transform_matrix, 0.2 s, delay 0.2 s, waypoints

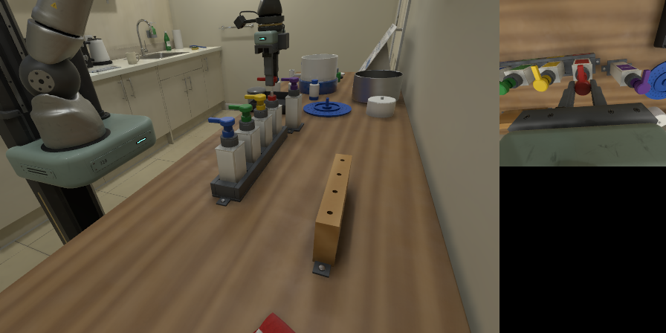R 503 283 185, 0 1 -100, 3 100 1, 28. Base. Camera 730 -422 330, -35 80 -49, 93 37 -7
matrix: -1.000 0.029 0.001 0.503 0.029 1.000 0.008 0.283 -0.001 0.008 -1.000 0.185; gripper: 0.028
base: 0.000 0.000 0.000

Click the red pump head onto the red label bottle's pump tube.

matrix: -0.999 0.043 0.004 0.502 0.043 0.999 0.005 0.284 -0.004 0.005 -1.000 0.185; gripper: 0.000
